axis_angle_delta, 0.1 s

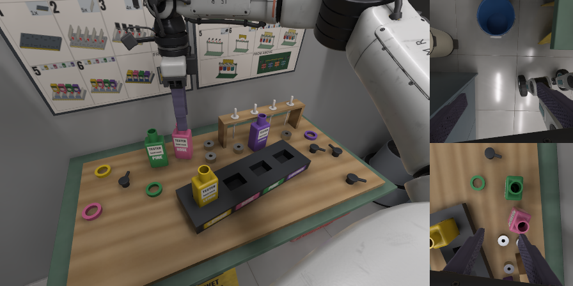R 559 -204 204, -1 0 -100, 89 -45 -1, 62. L 250 360 98, 0 0 -100, 0 -100 0, 128. Base. Head -32 42. Camera 141 -44 507, 63 -40 -67, -53 -85 0

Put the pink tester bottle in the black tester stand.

right position: 3.8 -0.7 -1.4; rotation: -0.04 -0.06 -1.00 7.5
left position: 0.0 0.0 0.0; rotation: -0.95 0.27 0.15 0.1
base: 0.0 0.0 0.0
